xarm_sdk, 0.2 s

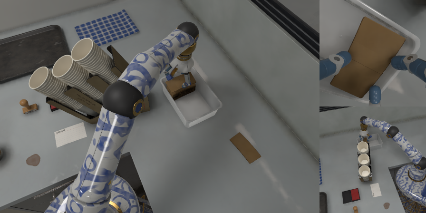R 669 -68 120, 7 7 -99, 67 73 10, 58, tips 0 -41 146, 28 21 145, -29 21 145. Base. Camera 114 -208 831, 48 20 -86, 35 -94 -3
arm.set_servo_cartesian([669.5, -68.2, 120.4, 174.0, 0.3, 137.3])
arm.set_gripper_position(350)
arm.move_thumb(0.0, -41.1, 146.1)
arm.move_index(28.3, 20.6, 144.9)
arm.move_middle(-28.9, 20.7, 145.5)
base.move(0.0, 0.0, 0.0)

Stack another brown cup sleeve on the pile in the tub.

arm.set_servo_cartesian([687.0, -68.5, 93.9, 170.8, 0.5, 137.3])
arm.set_gripper_position(262)
arm.move_thumb(0.0, -31.4, 144.4)
arm.move_index(24.9, 14.4, 143.4)
arm.move_middle(-24.4, 13.8, 143.6)
